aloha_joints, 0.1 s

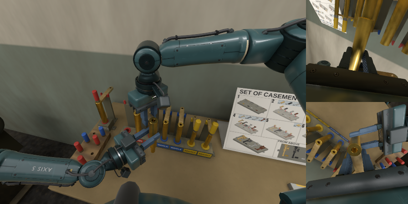R joints 108 24 -100 105 106 -83 49, 402 -48 260, -2 1 -100, -49 87 2, 24. L joints 72 37 -115 124 -57 -40 119, 382 -58 210, 50 -86 -2, 86 50 0, 28. Torso joints 487. Base. Camera 114 -14 575, 76 -12 -64, -16 -99 0
[1.251, 0.647, -2.005, 2.170, -0.991, -0.705, 2.082, 0.26, 1.886, 0.423, -1.753, 1.835, 1.858, -1.448, 0.854, 0.22, 0.487, 0.000, 0.000, 0.000]

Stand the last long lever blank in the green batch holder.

[1.250, 0.648, -2.004, 2.173, -0.999, -0.709, 2.078, 0.00, 1.887, 0.424, -1.753, 1.838, 1.858, -1.447, 0.856, 0.00, 0.488, 0.000, 0.000, 0.000]
